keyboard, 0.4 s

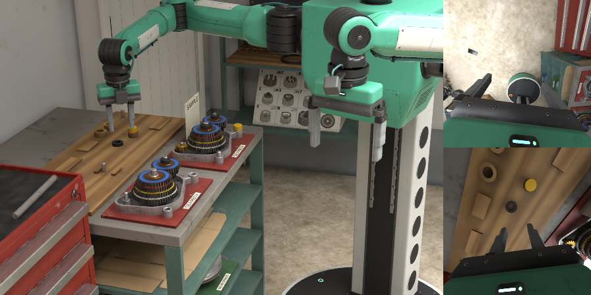R -299 751 1885, -1 100 0, 95 1 31, 44. L 202 530 1197, 0 100 0, -81 0 58, 110. Base. Camera 836, -1 40 92, 100 3 0

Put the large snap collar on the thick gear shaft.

R> a19 f22 w33
